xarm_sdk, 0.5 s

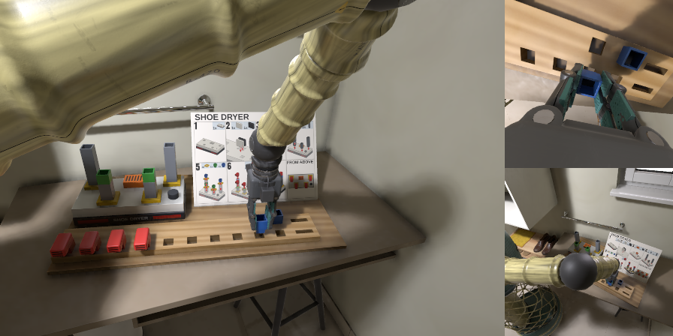R 706 -407 90, 1 0 -100, 48 -88 1, 31. Camera 72 -561 633, 83 24 -51, 32 -95 6
arm.set_servo_cartesian([705.9, -407.1, 90.2, 179.7, -0.6, 28.7])
arm.set_gripper_position(237)

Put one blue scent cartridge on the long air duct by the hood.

arm.set_servo_cartesian([703.5, -347.7, 177.8, 179.7, -0.5, 28.7])
arm.set_gripper_position(192)
